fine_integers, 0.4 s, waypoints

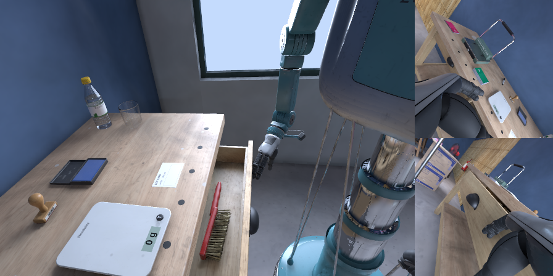R 117 -320 753, 35 10 -93, 91 22 36, 96, tips 15 -10 124, 24 103 125, 10 103 126. L 337 118 1150, 8 -99 -14, -92 -12 37, 96, tips 15 12 123, 21 -106 124, 4 -106 125. Camera 599 114 1369, -42 -70 -58, -82 56 -9
11718,-31966,75271,17876,22773,4407,9600,1488,-972,12379,2402,10285,12531,959,10341,12551,33689,11839,115045,15303,-9474,9303,9600,1516,1194,12311,2122,-10562,12426,406,-10614,12531

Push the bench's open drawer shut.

16669,-35352,74271,20741,20149,3823,9568,1490,-915,12348,2397,10284,12544,283,10379,12557,33666,11799,115095,15300,-9476,9304,9600,1514,1192,12312,2123,-10561,12426,406,-10614,12531
